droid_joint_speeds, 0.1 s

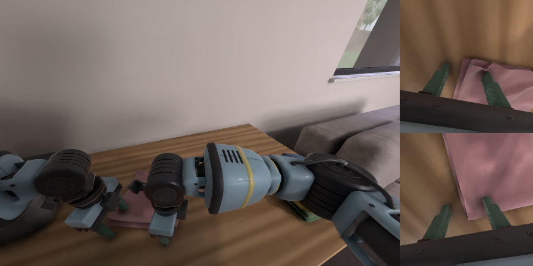R joints 121 4 -87 99 81 -87 9, 442 86 777, 8 12 -99, 99 -8 7, 59. L joints 125 61 -91 124 88 -80 150, 456 238 776, 7 -13 -99, 99 -6 8, 59. Torso joints 257. Base. Head 0 30. Camera 249 0 1182, 87 0 -50, 0 -100 0

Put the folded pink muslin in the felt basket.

[-0.04, 0.01, -0.03, 0.00, -0.05, 0.03, -0.01, 0.47, -0.01, -0.02, 0.00, -0.04, 0.00, 0.00, -0.02, 0.46, -0.001, 0.000, 0.000, 0.00, 0.00, 0.00]
